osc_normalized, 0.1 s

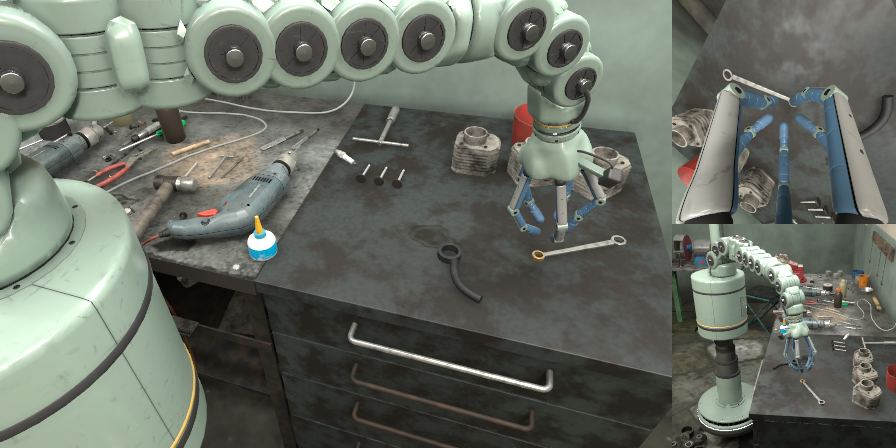R 491 -560 78, 16 -19 -97, 12 98 -17, 34, tips 0 -23 191, 22 -7 191, 14 20 191, -13 18 191, -23 -7 191. Camera -173 -436 598, 71 28 -65, 32 -95 -5

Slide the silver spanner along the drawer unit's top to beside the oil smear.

[0.005, 0.000, -0.040, -0.001, -0.010, 0.000, 0.70, 0.000, 0.009, 0.000, -0.008, 0.003, 0.000, -0.008, -0.011, 0.000, 0.006, -0.008, 0.000, 0.008, 0.003, 0.000]
